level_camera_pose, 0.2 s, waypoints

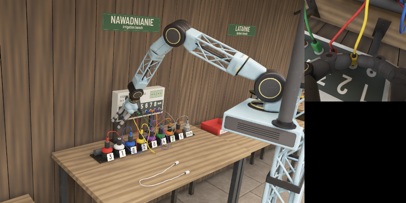R -98 647 1837, -11 82 56, -69 35 -64, 7, tips 0 -18 157, 30 126 155, 0 12 159, -30 126 155. Camera 868, 2 28 96, 100 -8 0
R476662709489582556431535436007t500500500i500500500m500500500r500500500

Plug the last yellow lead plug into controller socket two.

R475662710488582556432534436000t500517490m500473482
